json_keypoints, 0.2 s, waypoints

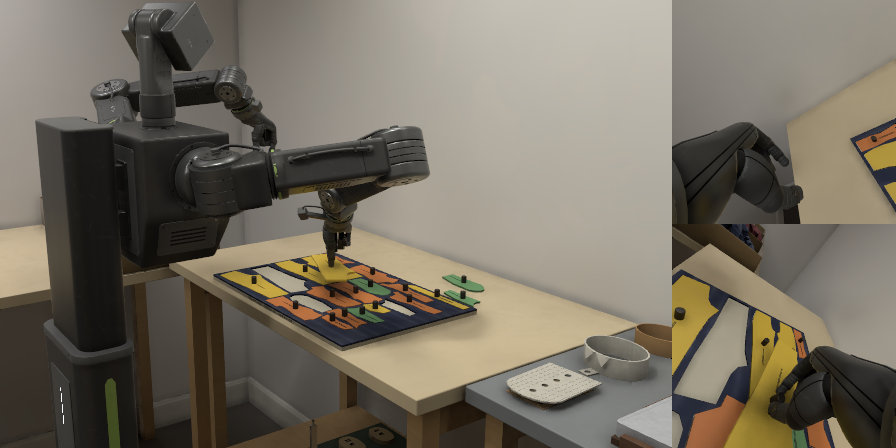R 447 16 921, 0 -1 -100, 51 86 -1, 3, tips 13 28 104, 13 50 105, 5 37 60, -8 33 54, -18 33 49. L 458 320 1121, 0 0 -100, -96 -30 0, 16, tips 12 -20 104, 12 -59 106, 6 -37 63, -8 -34 55, -18 -33 50. Base. Camera -525 -1407 1432, 55 80 -24, 82 -57 0
{"right": {"points": [447.5, 16.2, 1040.5, 441.5, 5.7, 920.6, 453.1, 25.3, 920.5], "thumb": [13.0, 27.8, 104.1], "index": [13.1, 49.9, 105.3], "middle": [5.3, 36.5, 60.3], "ring": [-8.0, 33.5, 53.7], "little": [-17.8, 32.8, 48.7]}, "left": {"points": [458.1, 320.5, 1240.9, 440.8, 314.9, 1121.0, 474.9, 325.4, 1120.8], "thumb": [12.3, -19.5, 104.5], "index": [12.3, -59.1, 105.6], "middle": [5.6, -36.5, 62.6], "ring": [-8.3, -34.2, 55.3], "little": [-18.1, -33.3, 49.5]}, "base": [0.0, 0.0, 0.000]}

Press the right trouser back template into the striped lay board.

{"right": {"points": [411.8, 81.7, 1040.0, 407.7, 72.5, 920.0, 414.6, 91.3, 920.0], "thumb": [12.5, 29.2, 103.7], "index": [13.4, 47.7, 105.4], "middle": [5.2, 36.4, 60.0], "ring": [-8.1, 33.5, 53.5], "little": [-17.7, 32.8, 48.6]}, "left": {"points": [458.0, 321.0, 1240.6, 440.8, 315.3, 1120.7, 474.7, 325.8, 1120.6], "thumb": [12.4, -19.4, 104.5], "index": [12.2, -59.1, 105.6], "middle": [5.5, -36.6, 62.7], "ring": [-8.3, -34.3, 54.8], "little": [-17.3, -33.3, 49.1]}}
